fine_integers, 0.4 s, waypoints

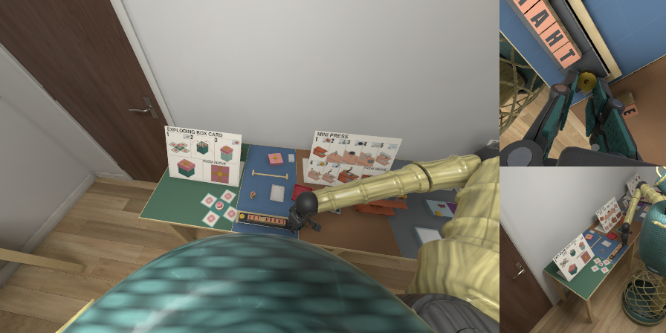R 394 -200 50, 0 0 -100, 53 -85 0, 22. Base. Camera 126 0 823, 62 1 -78, 2 -100 0
39402,-20026,5023,30153,8727,9,2166,0,0,0

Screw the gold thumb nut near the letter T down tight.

39452,-20211,4997,29615,10437,36,3180,0,-2,-2
